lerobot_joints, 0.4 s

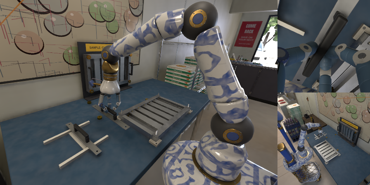R joints -13 23 4 95 0 60 107, 511 142 984, 1 4 -100, -1 -100 -4, 8, tips 0 -18 146, 7 7 143, -5 7 144. Torso joints 503. Base. Camera 73 455 1301, 59 -70 -39, -74 -66 7
{"j1.pos": -13.2, "j2.pos": 23.3, "j3.pos": 4.1, "j4.pos": 95.3, "j5.pos": 0.4, "j6.pos": 60.4, "j7.pos": 107.2, "grip.pos": 6, "thumb_x.pos": 0.0, "thumb_y.pos": -18.2, "thumb_z.pos": 146.3, "index_x.pos": 7.0, "index_y.pos": 6.5, "index_z.pos": 143.0, "middle_x.pos": -5.1, "middle_y.pos": 6.5, "middle_z.pos": 143.7, "t1.pos": 502.8, "forward.pos": 0.0, "left.pos": 0.0, "turn_left.pos": 0.0}

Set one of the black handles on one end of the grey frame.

{"j1.pos": -4.1, "j2.pos": 11.0, "j3.pos": 2.0, "j4.pos": 113.9, "j5.pos": 4.8, "j6.pos": 54.9, "j7.pos": 93.7, "grip.pos": 0, "thumb_x.pos": 0.0, "thumb_y.pos": -4.1, "thumb_z.pos": 139.3, "index_x.pos": -1.9, "index_y.pos": -1.2, "index_z.pos": 137.0, "middle_x.pos": 5.5, "middle_y.pos": -3.4, "middle_z.pos": 135.9, "t1.pos": 502.8, "forward.pos": 0.0, "left.pos": 0.1, "turn_left.pos": 0.0}
